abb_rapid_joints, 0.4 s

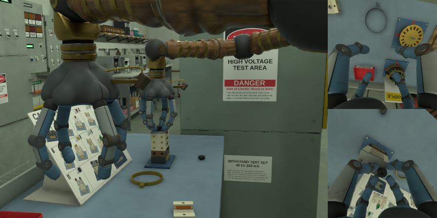R joints 34 80 -90 94 79 -90 -29, 714 -113 995, 0 0 -100, 1 100 0, 37, tips 0 -28 179, 29 0 179, 0 29 179, -28 0 179. L joints 87 84 -86 113 86 -96 4, 539 541 1079, 0 0 -100, -93 37 0, 99, tips 0 59 179, 60 0 179, 0 -59 179, -59 0 179. Torso joints 387. Camera 154 1022 1274, 42 -89 -17, -91 -42 -2
T_ROB_R: MoveAbsJ [34.0,79.6,-90.3,94.3,79.5,-90.2,-29.1], vmax, fine, tool0;
T_ROB_R: g_MoveTo 37.4;
T_ROB_R: Set_thumb [0.0,-28.3,179.1];
T_ROB_R: Set_index [28.6,-0.3,179.1];
T_ROB_R: Set_middle [0.1,28.7,178.8];
T_ROB_R: Set_ring [-28.2,0.2,178.9];
T_ROB_L: MoveAbsJ [86.7,84.5,-86.0,113.3,86.4,-95.8,4.1], vmax, fine, tool0;
T_ROB_L: g_MoveTo 99.0;
T_ROB_L: Set_thumb [0.0,59.2,179.0];
T_ROB_L: Set_index [59.7,0.0,178.9];
T_ROB_L: Set_middle [0.0,-59.4,179.0];
T_ROB_L: Set_ring [-59.2,0.0,178.9];
Set_torso [387.4];

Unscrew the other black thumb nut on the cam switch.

T_ROB_R: MoveAbsJ [33.9,77.6,-88.2,94.1,77.6,-92.5,15.0], vmax, fine, tool0;
T_ROB_R: g_MoveTo 37.5;
T_ROB_R: Set_index [28.0,-0.3,179.1];
T_ROB_R: Set_middle [0.1,29.1,178.7];
T_ROB_R: Set_ring [-28.4,0.2,179.0];
T_ROB_L: g_MoveTo 99.5;
T_ROB_L: Set_thumb [0.0,59.5,179.1];
T_ROB_L: Set_index [60.1,0.0,179.0];
T_ROB_L: Set_middle [0.0,-59.8,179.0];
T_ROB_L: Set_ring [-59.5,0.0,179.0];
